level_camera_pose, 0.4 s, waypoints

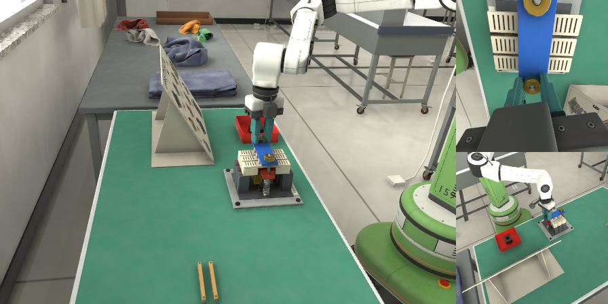R 114 504 985, 0 100 0, -93 0 -37, 26. Base. Camera 639, 2 49 87, 100 -4 0
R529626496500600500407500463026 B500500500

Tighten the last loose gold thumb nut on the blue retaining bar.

R529626497500600500410500544000
